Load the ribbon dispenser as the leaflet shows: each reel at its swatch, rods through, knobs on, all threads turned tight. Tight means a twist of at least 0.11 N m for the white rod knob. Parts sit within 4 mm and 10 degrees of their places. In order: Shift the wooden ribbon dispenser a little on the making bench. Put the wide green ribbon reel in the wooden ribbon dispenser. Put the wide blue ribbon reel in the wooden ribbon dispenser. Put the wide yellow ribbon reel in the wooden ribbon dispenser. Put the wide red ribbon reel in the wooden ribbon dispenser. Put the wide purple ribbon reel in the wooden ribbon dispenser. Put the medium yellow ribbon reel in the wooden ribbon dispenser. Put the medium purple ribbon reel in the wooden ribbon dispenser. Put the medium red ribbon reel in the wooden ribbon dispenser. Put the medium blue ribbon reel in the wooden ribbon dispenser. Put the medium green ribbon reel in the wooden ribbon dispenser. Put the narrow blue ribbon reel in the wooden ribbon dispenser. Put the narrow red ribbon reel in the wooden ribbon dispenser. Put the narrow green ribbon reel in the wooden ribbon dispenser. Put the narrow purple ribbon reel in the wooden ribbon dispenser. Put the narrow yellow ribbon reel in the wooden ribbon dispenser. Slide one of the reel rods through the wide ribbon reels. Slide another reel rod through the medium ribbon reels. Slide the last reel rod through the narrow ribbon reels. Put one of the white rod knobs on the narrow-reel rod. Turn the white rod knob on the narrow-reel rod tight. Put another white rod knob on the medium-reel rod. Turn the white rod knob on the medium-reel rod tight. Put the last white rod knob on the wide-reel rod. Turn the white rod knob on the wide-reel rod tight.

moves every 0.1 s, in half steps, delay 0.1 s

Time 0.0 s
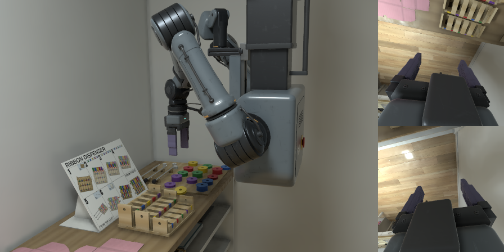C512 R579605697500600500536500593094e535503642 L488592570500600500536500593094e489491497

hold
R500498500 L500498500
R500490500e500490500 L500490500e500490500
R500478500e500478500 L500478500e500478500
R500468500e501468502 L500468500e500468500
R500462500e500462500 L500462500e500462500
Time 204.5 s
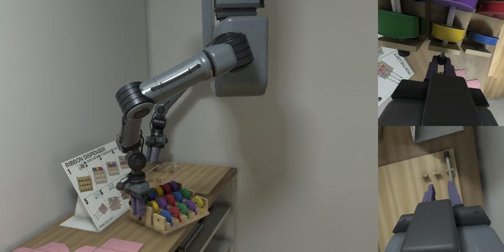C512 R444650736482587454407500537034e506535747 L446659587499600499571500429019e457542532

R489534554
R494538528
R497532510
R501520502
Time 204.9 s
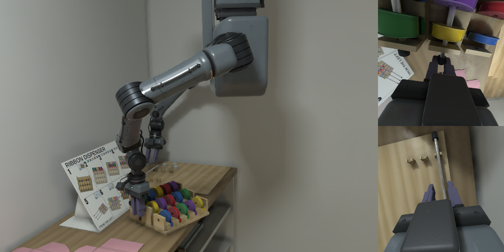C512 R442657746483587453406500535034e498543740 L446659587499600499571500429019e457541532

R501510502
hold
hold
hold
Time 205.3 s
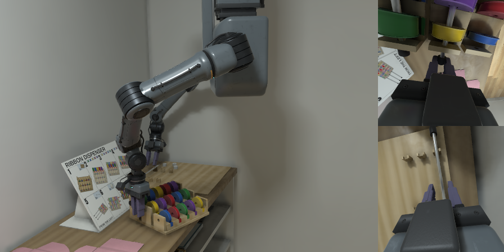C512 R442659746483587454407500536034e498544740 L446659587499600499571500429019e457541532

hold
R499510498500498500500 L503500503
R497518499 L507500506
R497526499 L507500506
R498530501 L507500508
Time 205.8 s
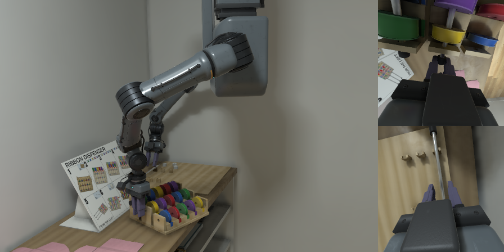C512 R442662746483587454406500535034e495548736 L447659588499600499571500429019e457542532

R500528500 L509500507
R500524500501500502466e490522480 L509500507
R500516500e495516487 L507500508
R500510500500500500500e496510491 L507498506
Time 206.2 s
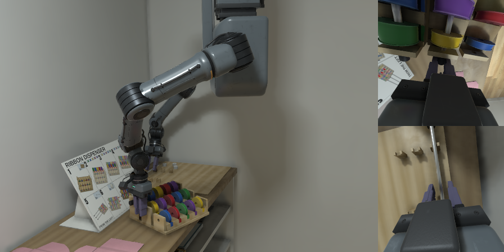C512 R442667746483587454406500535034e492553731 L449659589499600499571500429019e457542533

hold
hold
hold
hold
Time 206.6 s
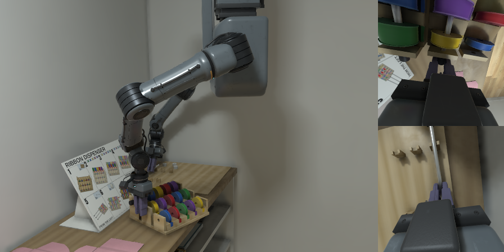C512 R442668745483587453406500535009e492553731 L449659589499600499571500429019e457542533

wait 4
R503498503
hold
R501500504
hold
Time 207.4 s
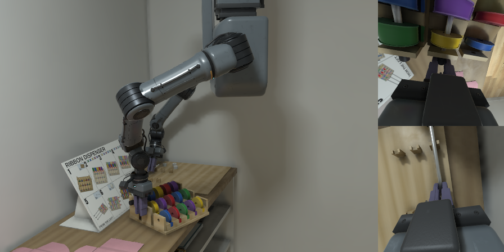C512 R442668746483587454406500535009e492553731 L449659589499600499571500429019e457542533

hold
L499500503
L494500496
L493500494501500497500
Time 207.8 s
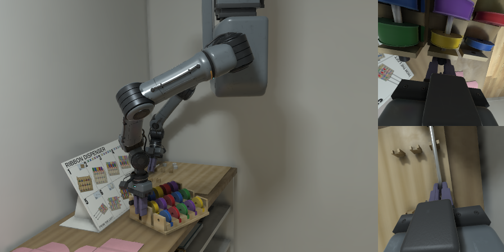C512 R442668746483587454406500535009e492554731 L448659589499600499571500429019e457542533

L496500495503500497500
L500500500
L503500503
L507500508
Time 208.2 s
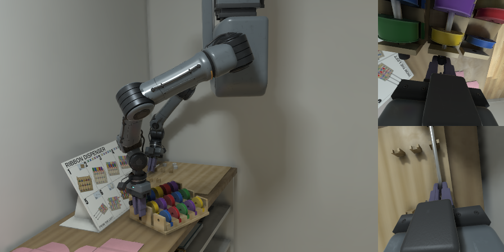C512 R442668746483587454406500535009e492554731 L448659588501600500571500429019e457542532

L508498510
L507498506
L503500503
hold
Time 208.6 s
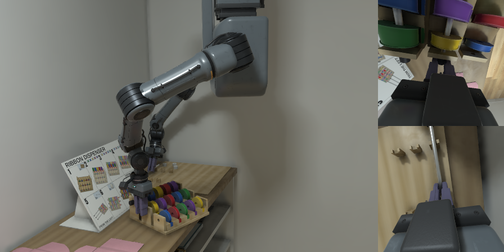C512 R442668746483587454406500535009e492554731 L449659590501600500571500429019e457543532

hold
R500486500 L500500500500500500517
R504470499
R517456493
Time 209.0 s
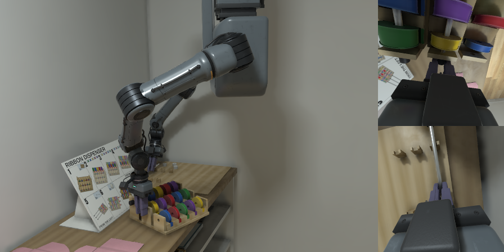C512 R442665746483587454406500535009e494550735 L449659590501600500571500429019e457543533

R533448480498502501500
R556446467498504501500
R569446457498506501500
R571450446497506499500
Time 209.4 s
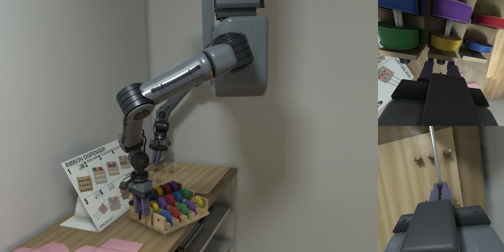C512 R453654740481587455407499538009e513534749 L449659590501600500570500429036e457543533

R565456435497506499500 L498498501
R551466424498506501500 L497490499
R538474416498506501500 L497478497
R520482406498506501500 L494464490
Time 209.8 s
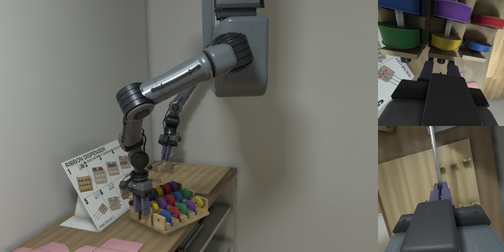C512 R465646724479587456409500542009e522521754 L449657590501600500571500429036e457541532

R509488398498506501500 L489452483
R502494392498506501500 L481452464
R501496390497506499500 L471460445
R499496389498506501500 L465466428e504458445
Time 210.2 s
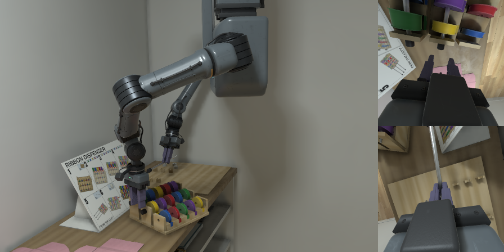C512 R466644701477587456411500547009e522523753 L445647582501600500571500429036e456534523

R497494391500504500500 L462468421
R499494390500504500500 L461470414
R497496391500506500500 L461470412
R499496390500506500500 L459470413498500501500
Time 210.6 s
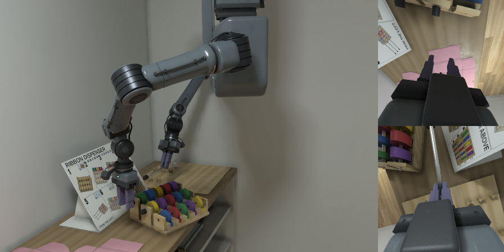C512 R466643677475587457413500550009e518532751 L437640564501600500570500429036e459526509

R499494390498506501500 L460470415
R500494392498506501500 L460470415e521466455
R498496393500506500500 L462472416e520466460
R497494391500506500500 L469476433
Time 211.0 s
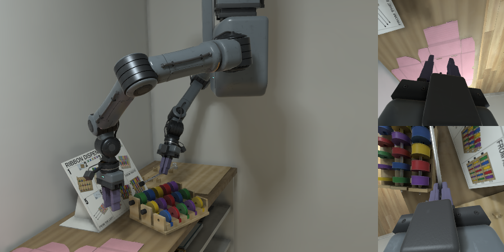C512 R465642653473587458416500554009e513546744 L428634545500600500570500429036e464519499

R499494390500506500500 L479484452
R498494393500506500500 L488492477
R494496393500506500500
R490496394500506500500 L498500501
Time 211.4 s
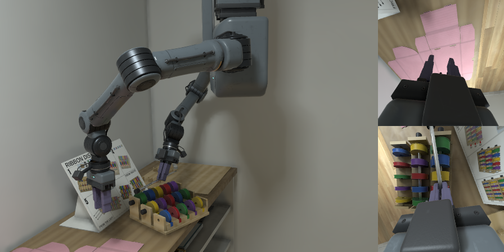C512 R465641629471587460419500558009e506562731 L425631539500600500570500429036e466517497

R488496395500506500500e463560418
R484496395500506500500e463552412
R479498394498506501500e465548406
R476498396498506501500
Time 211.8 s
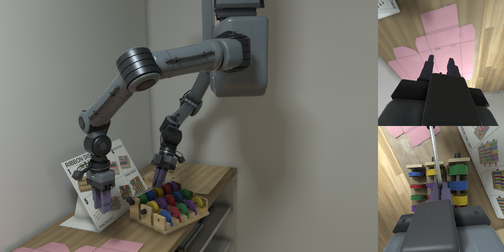C512 R461641606469587461422500562009e498575712 L425631539500600499571499429036e466517497

R470498398500506500500
R464496400500508500500 L500498500
R462498399500506500500
R462498399500506500500
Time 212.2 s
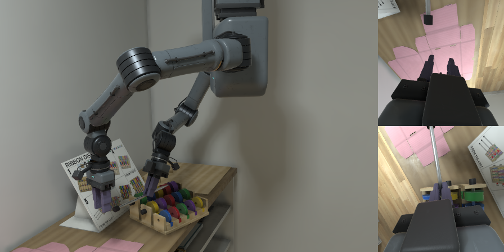C512 R454641583468587463425500566009e493582689 L425631539500600499571499429036e466517497

R459498402499506503500e468498399
R461502408499506503500e468490405
R465510417500506500500e475488411
R474524435
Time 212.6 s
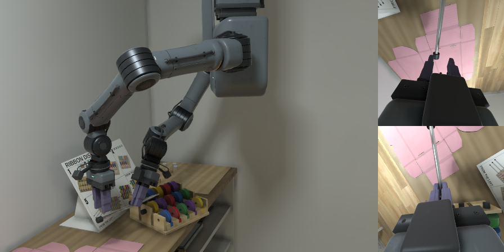C512 R445642562466587464428500569009e487581667 L425631539500600499571499429036e466517497

R481536454498502501500 L500502500
R490552476 L501512502
R496564491 L500526500
R500568500 L500544500
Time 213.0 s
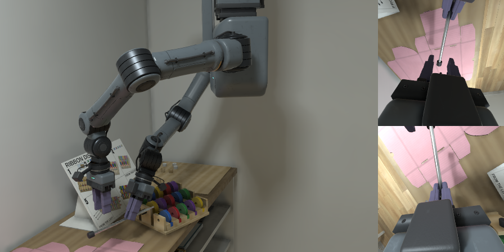C512 R443652555465587464429500570009e486579658 L425634538500600499571499429036e465518498

R502564506 L500560500
R508546510 L502570499
R512526513 L501568502
R510512513 L500552500
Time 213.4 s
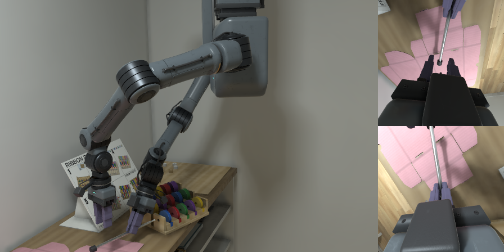C512 R444662557465587464429500570009e487580656 L425648539501600500571499429036e464527502

R508504510 L500536500
R506500504 L499518498
hold
hold
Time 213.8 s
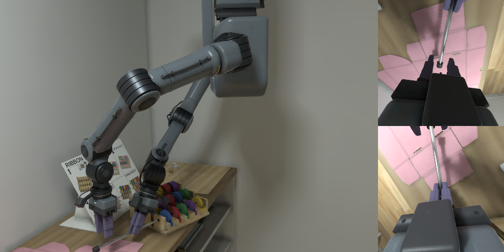C512 R445663558465587464429500570009e488580658 L425653538500600500570499429036e464531504

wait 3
R497500499
hold
R499500498
hold
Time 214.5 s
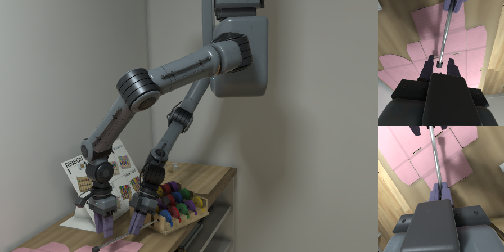C512 R445663558465587464429500570009e488580657 L425653538500600500571500429036e464531504

hold
hold
L500502500
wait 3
R498498501498502505500
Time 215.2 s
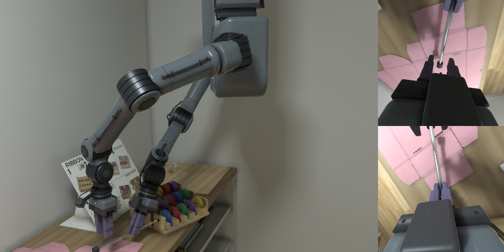C512 R445663558465587464429500570009e488580657 L425653538500600500571500429036e464531504

R497496503494502507500
R502498506495502504500
R506500509e496498512
R509498507
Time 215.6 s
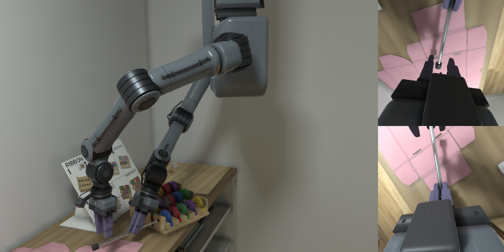C512 R445663559462585462430500571009e488581660 L425653539500600500571500429036e464531504

R506498509
R507502508
R506500504
hold
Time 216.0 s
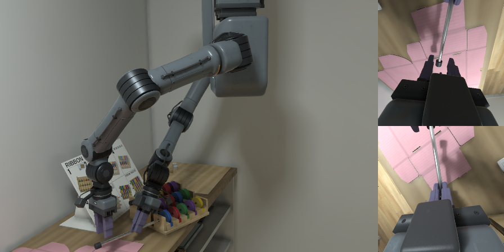C512 R447663560462585462430500571009e488581662 L425653539500600500571500429036e464531504

hold
R500500500
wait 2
R504500505 L503502501
R510500509 L506504504
R514500514 L510506509503498501500
